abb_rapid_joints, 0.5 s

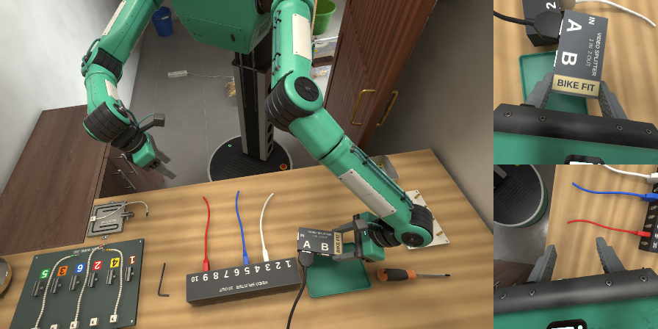R joints 66 2 -63 70 -102 95 -86, 605 118 244, -23 29 -93, 56 82 12, 60. L joints 82 21 121 62 -81 -93 22, 543 617 109, 21 -55 -81, -94 -33 -2, 65. Torso joints 805. Camera 850 552 830, -49 -33 -81, -48 87 -6
T_ROB_R: MoveAbsJ [66.4,1.8,-63.3,69.5,-101.6,95.1,-85.8], vmax, fine, tool0;
T_ROB_R: g_MoveTo 59.9;
T_ROB_L: MoveAbsJ [82.4,20.7,121.5,61.9,-81.4,-93.5,22.3], vmax, fine, tool0;
T_ROB_L: g_MoveTo 64.7;
Set_torso [805.4];

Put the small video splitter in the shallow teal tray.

T_ROB_R: MoveAbsJ [66.4,1.9,-63.2,69.6,-101.6,95.1,-85.9], vmax, fine, tool0;
T_ROB_L: MoveAbsJ [74.2,30.2,127.0,46.0,-77.4,-89.8,34.3], vmax, fine, tool0;
T_ROB_L: g_MoveTo 54.6;
